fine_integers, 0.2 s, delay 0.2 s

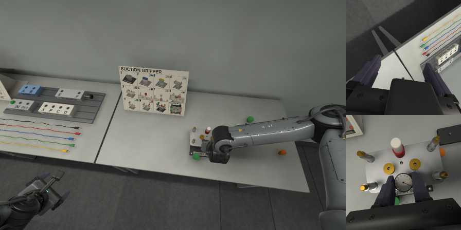R 412 -250 125, 47 -17 -87, -34 -94 0, 36. L 348 423 243, 41 24 -88, 73 49 47, 94. Base. Camera 224 -15 849, 47 -11 -87, -22 -98 0
41193,-25043,12473,29038,-5095,7775,3623,34763,42335,24305,13429,24833,6036,9400,0,0,0

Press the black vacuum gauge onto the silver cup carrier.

41206,-25064,11311,29038,-5095,7783,14,34766,42335,24307,13429,24832,6037,9400,2,19,1
